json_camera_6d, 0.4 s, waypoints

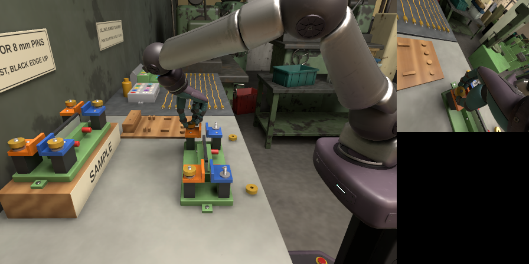R -25 -31 771, -1 90 44, 75 -28 60, 22, tips 14 28 124, 24 65 125, 7 65 125, -10 43 56, -22 42 51. Base. Camera 408, 1 -90 -44
{"arm": {"position": [-0.025, -0.031, 0.771], "rotation": [-0.660, -0.337, 0.672, 0.751, -0.285, 0.596], "gripper": 0.022, "thumb": [0.014, 0.028, 0.124], "index": [0.024, 0.065, 0.125], "middle": [0.007, 0.065, 0.125], "ring": [-0.010, 0.043, 0.056], "little": [-0.022, 0.042, 0.051]}, "base": [0.000, 0.000, 0.000]}

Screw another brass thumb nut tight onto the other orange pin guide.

{"arm": {"position": [-0.023, -0.035, 0.768], "rotation": [-0.995, -0.050, 0.082, 0.095, -0.439, 0.893], "gripper": 0.030, "thumb": [0.014, 0.024, 0.124], "index": [0.024, 0.069, 0.126], "middle": [0.007, 0.069, 0.125], "ring": [-0.010, 0.043, 0.056], "little": [-0.021, 0.041, 0.052]}, "base": [0.000, 0.000, 0.000]}
